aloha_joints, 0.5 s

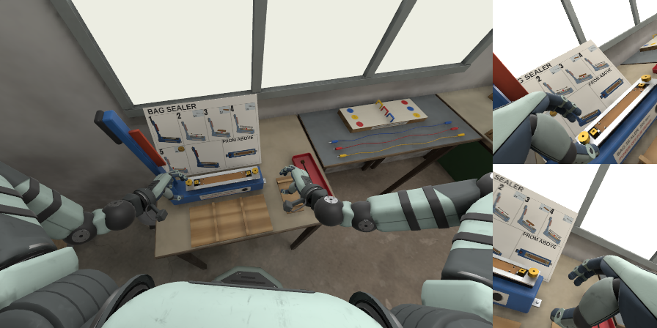R joints 93 48 37 132 -28 55 -67, 438 -96 175, 25 44 -86, 96 -3 26, 45, tips 13 10 104, 20 68 105, 6 68 105, -9 34 55. L joints 117 50 -16 135 -61 29 -76, 395 234 174, 26 -43 -86, -96 -3 -27, 45, tips 13 -10 104, 20 -68 106, 5 -68 106, -8 -34 55. Torso joints 838. Base. Head 4 57. Camera 124 6 758, 54 4 -84, 7 -100 0
[2.044, 0.878, -0.271, 2.350, -1.058, 0.504, -1.329, 0.56, 0.013, -0.010, 0.104, 0.020, -0.068, 0.106, 0.005, -0.068, 0.106, -0.008, -0.034, 0.055, 1.625, 0.836, 0.649, 2.312, -0.497, 0.955, -1.164, 0.56, 0.013, 0.010, 0.104, 0.020, 0.068, 0.105, 0.006, 0.068, 0.105, -0.009, 0.034, 0.055, 0.838, 0.000, 0.000, 0.000, 0.069, 0.994]

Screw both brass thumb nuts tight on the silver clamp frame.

[1.880, 1.128, -0.231, 2.240, -1.206, 0.026, -1.475, 0.61, 0.013, -0.008, 0.104, 0.020, -0.070, 0.106, 0.005, -0.070, 0.106, -0.008, -0.034, 0.055, 1.457, 1.181, 0.486, 2.296, -0.932, 0.250, -1.588, 0.61, 0.013, 0.009, 0.104, 0.020, 0.070, 0.105, 0.006, 0.071, 0.105, -0.009, 0.034, 0.055, 0.838, 0.000, 0.000, 0.000, 0.069, 0.994]
